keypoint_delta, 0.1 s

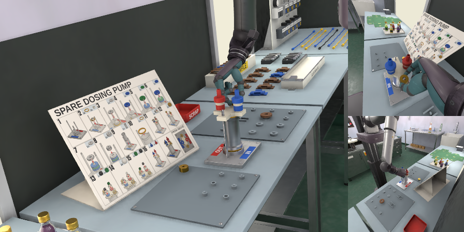R 133 406 1262, 15 88 -45, -95 0 -32, 11, tips 15 27 124, 16 64 125, 6 43 67, -10 41 60, -21 40 54. Base. Camera 1369, -4 32 95, 99 13 0

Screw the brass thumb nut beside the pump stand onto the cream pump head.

R535500502422499482443499512t501511497i502486496m500500498r500501498l500499499 B500500500
